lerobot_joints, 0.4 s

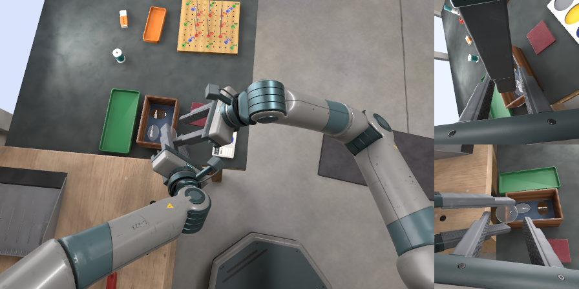R joints 53 31 -39 112 -114 80 22, 662 -66 166, 39 60 -70, 65 -71 -25, 57. L joints 113 9 -128 117 34 -60 -119, 672 -42 144, 75 -23 -62, -65 -36 -67, 43. Torso joints 654. Camera 438 -23 875, 20 -13 -97, -56 -83 0
{"right_j1.pos": 53.0, "right_j2.pos": 31.3, "right_j3.pos": -39.0, "right_j4.pos": 112.0, "right_j5.pos": -114.4, "right_j6.pos": 80.3, "right_j7.pos": 21.9, "right_grip.pos": 44, "left_j1.pos": 113.1, "left_j2.pos": 8.8, "left_j3.pos": -128.5, "left_j4.pos": 116.5, "left_j5.pos": 34.5, "left_j6.pos": -60.1, "left_j7.pos": -118.5, "left_grip.pos": 34, "t1.pos": 654.4}

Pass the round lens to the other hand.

{"right_j1.pos": 52.0, "right_j2.pos": 28.6, "right_j3.pos": -41.0, "right_j4.pos": 108.8, "right_j5.pos": -117.6, "right_j6.pos": 78.0, "right_j7.pos": 20.6, "right_grip.pos": 44, "left_j1.pos": 113.1, "left_j2.pos": 8.8, "left_j3.pos": -128.4, "left_j4.pos": 116.5, "left_j5.pos": 34.4, "left_j6.pos": -60.2, "left_j7.pos": -118.5, "left_grip.pos": 30, "t1.pos": 654.4}
